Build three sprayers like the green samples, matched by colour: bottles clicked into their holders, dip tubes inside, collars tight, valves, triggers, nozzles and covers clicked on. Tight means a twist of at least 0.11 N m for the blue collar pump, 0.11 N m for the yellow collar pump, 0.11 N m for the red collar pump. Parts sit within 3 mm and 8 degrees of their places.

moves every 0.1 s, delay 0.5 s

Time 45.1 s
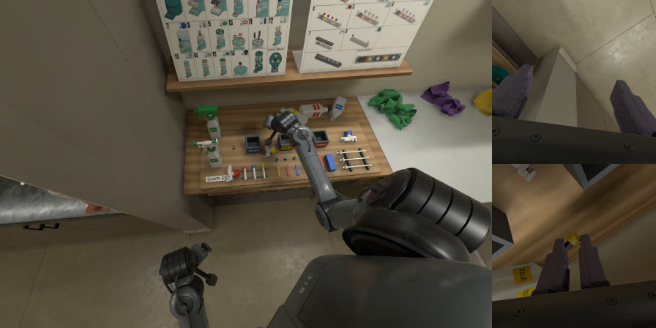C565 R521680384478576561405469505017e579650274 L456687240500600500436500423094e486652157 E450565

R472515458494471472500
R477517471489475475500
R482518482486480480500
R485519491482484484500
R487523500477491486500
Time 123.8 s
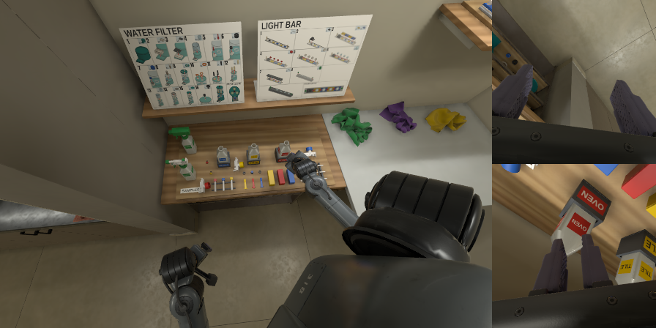C565 R553700353502581558447550432021e599637248 L454684240500600500436500423094e483648157 E450565

R522525488477485487500
R518518491483489491500
R511510495490495495500
hold
R500500500
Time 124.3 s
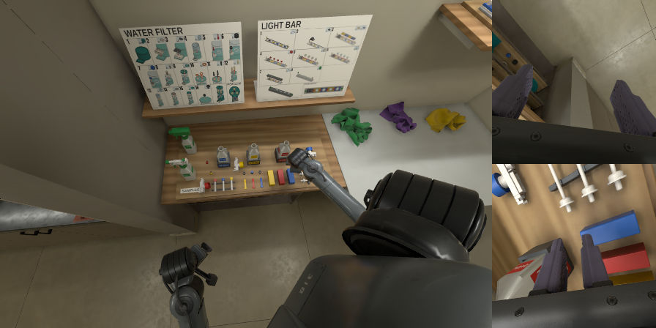C565 R563715347524595520495522403021e593642262 L453684240500600500436500423094e483648156 E450565

hold
R500501500500500500500
R500508500
R501516501
R501518501
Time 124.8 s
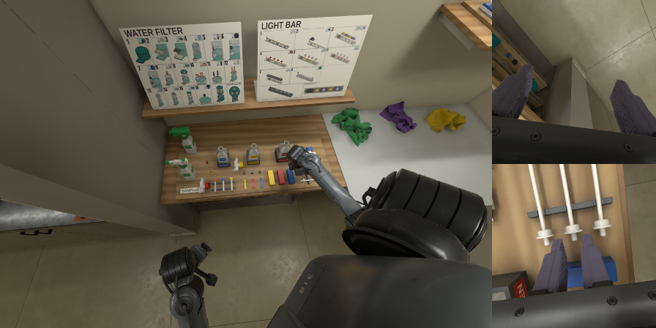C565 R570722344534594503510500400021e589643266 L453684240500600500436500423094e483648156 E450565

R500516500
R499513500
R500510500
R500505500
hold
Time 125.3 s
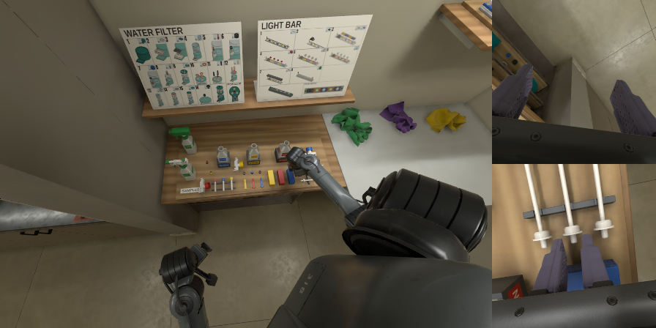C565 R570727344534594503510500400021e590643268 L454684240500600500436500423094e483648156 E450565

hold
R500500500500500500479
hold
hold
hold
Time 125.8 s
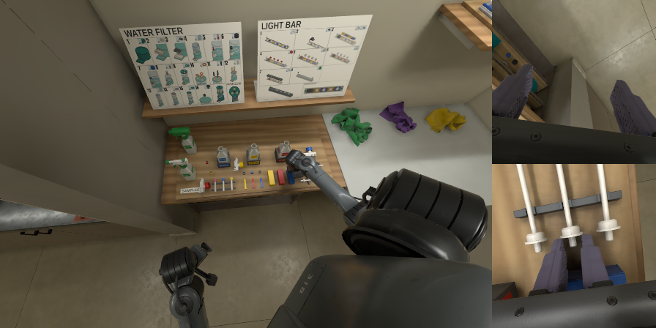C565 R570732344534594503510500400021e589643270 L453684240500600500436500423094e483648156 E450565

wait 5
R500489500
R499476500501500500500
R492467502504502501500
R483462506508506503500
R472461512517512509500
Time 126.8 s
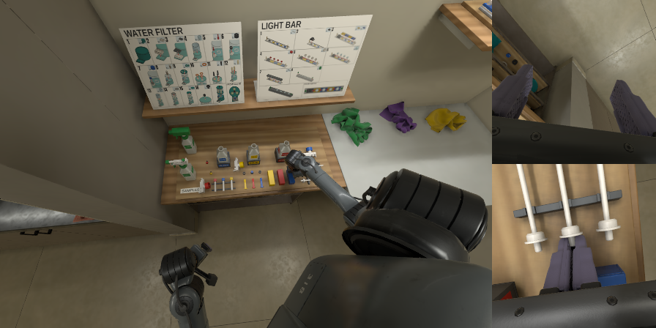C565 R570732344534594503510500400006e589643270 L454684240500600500436500423094e483648156 E450565

R463461518525516515500
R456463518528518520500
R453464518527519524500e516492494
R452465517525518527500e509496493
R451464516523516529500e502499492
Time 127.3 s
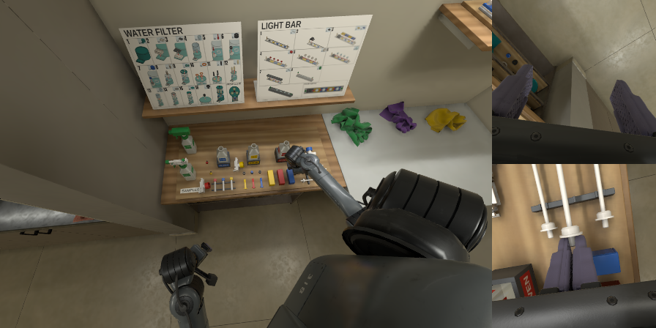C565 R564716346531595511503510401006e591642263 L453684240500600500436500423094e483648157 E450565

R452462516521514531500e491504486
R453458517519513533500
R455454517517511534500
R457451518515509535500e476507484
R462448519513507534500e481505492
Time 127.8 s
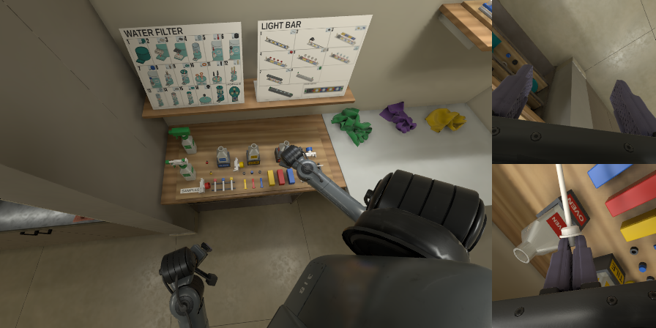C565 R540696356501586550457546422006e597640259 L453684240500600500436500423094e483648157 E450565

R468448518510504532500e484505498
R477457514507501526500
R486470510505500518500
R493484505503500509500
hold
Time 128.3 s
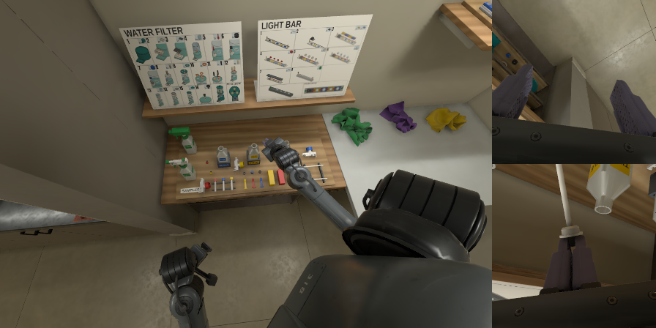C564 R521676367470555578417525450006e590649252 L458689243500600500435500424094e486653159 E450565

R500500500
hold
hold
hold
R500509500
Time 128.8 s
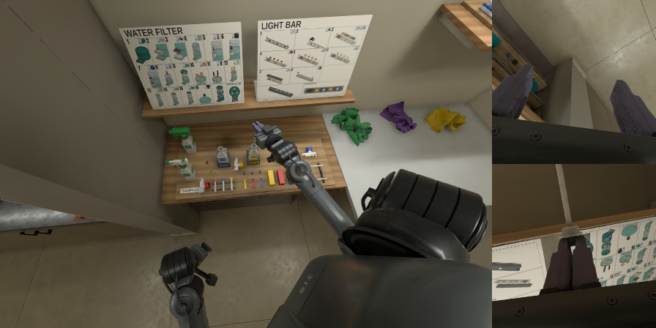C564 R511659373456534583412500453006e586650253 L458689243500600500435500424094e486653159 E450565

R500517500499500500500
R500520500
R500521500
R500529500
R500537500
R500542500
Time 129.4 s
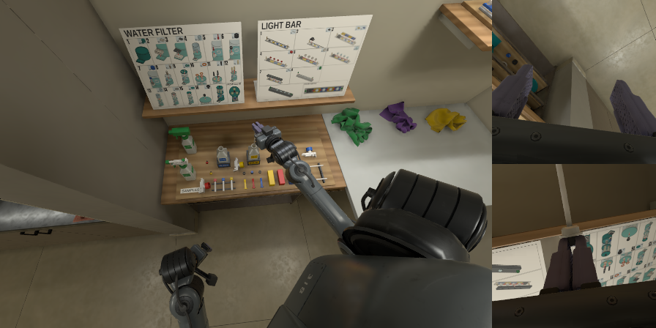C564 R511663373456534583412500453006e586650253 L458689243500600500435500424094e486653159 E450565

R500542500
R500535499
R500526499
R500514500
hold
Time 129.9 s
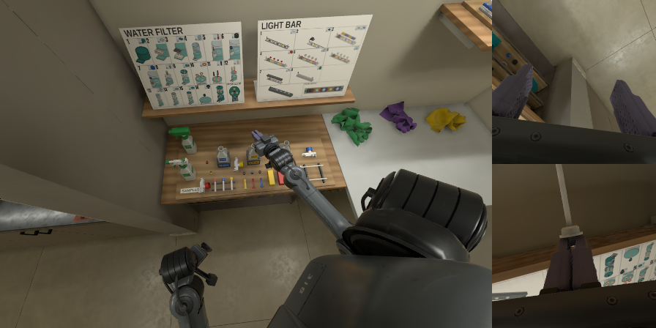C564 R511680373456535583412500453006e585650252 L458689243500600500435500424094e486653159 E450565

hold
hold
hold
hold
R500499500
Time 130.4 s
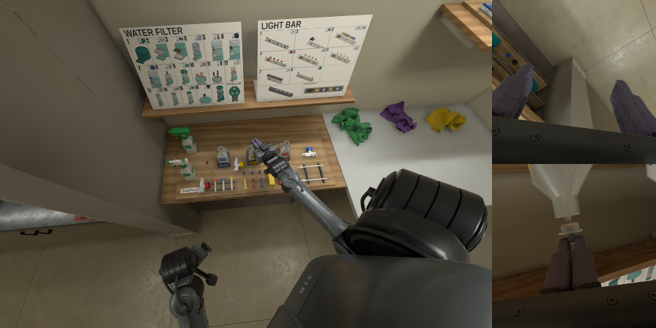C564 R511692373456535583412500453006e583651253 L458689243500600500435500424094e486653159 E450565

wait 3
R500503500499500503500
R501506501497500506500
R501506501496500506500
R501506501496500505500
R501504501
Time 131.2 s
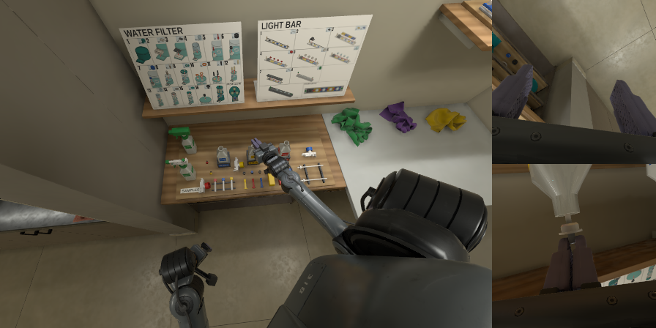C564 R511691373456535583412500453006e583651253 L458689243500600500435500424094e486653159 E450565

R500502500500500500500
R499502500503500495500
R498503499505500491500
R499503499
R500504500501500498500
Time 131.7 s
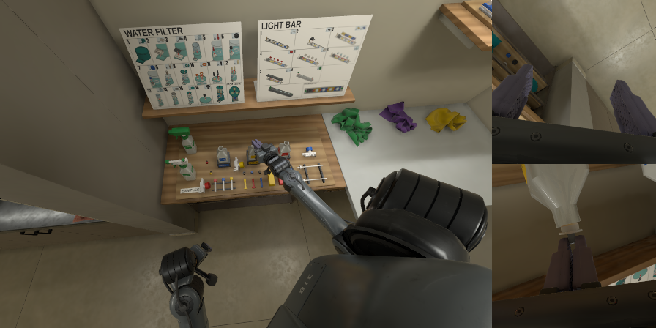C564 R512694373453535581412489454006e583651254 L458689243500600500435500424094e486653159 E450565

R500503500
hold
hold
R500501499499500500511
hold
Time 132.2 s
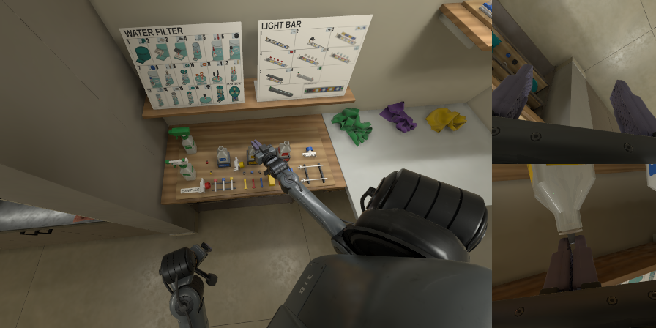C564 R512696373456535583412499453006e582651254 L458689243500600500435500424094e486653159 E450565

hold
R500501499500500500500
hold
hold
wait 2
R505493490499501499503
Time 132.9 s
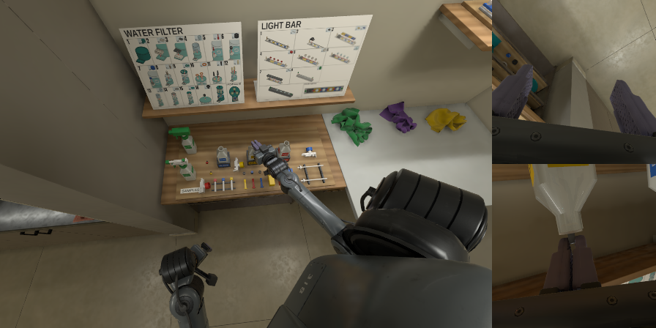C564 R511696373456535583412499453012e582651254 L458689243500600500435500424094e486653159 E450565

R510488480497502496500
R516498472491502486500
R519509471487502475500
R525515471486498467500
R531519472486493464500
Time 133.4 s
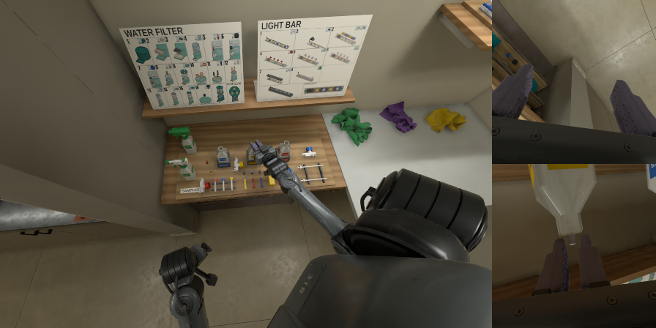C564 R512695372457536583411500454020e583651252 L458689243500600500435500424094e486653159 E450565

R539522474485488464500
R543524475483486465500
R548525477481483466500
R551527478479481469500
R554528480477480471500
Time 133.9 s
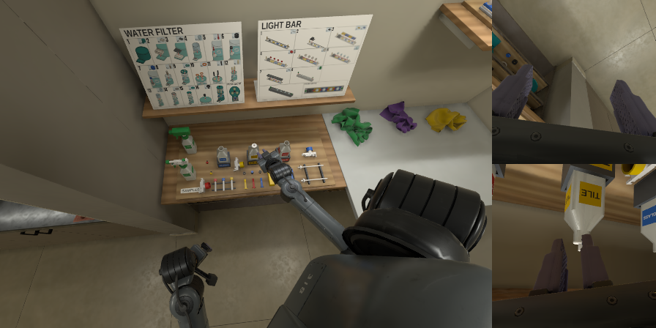C564 R524699356480568571420530449020e588648245 L458689243500600500435500424094e486653159 E450565

R556529481475479473500
R555528484473479477500
R552527486472479481500
R541522490477483486500
R529516493483488491500
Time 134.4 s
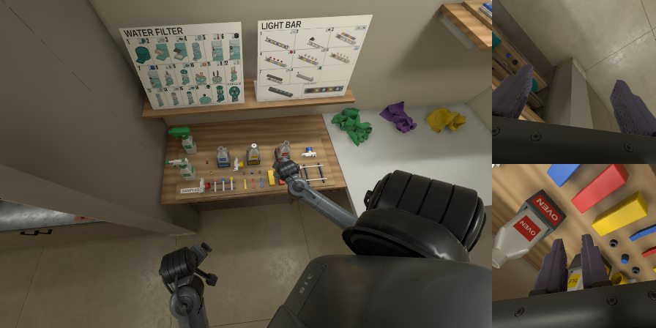C564 R550713343511591539467540415020e602644255 L458689243500600500435500424094e486653159 E450565

R515508497491493496500
R504503499497498499500
hold
hold
R501508501
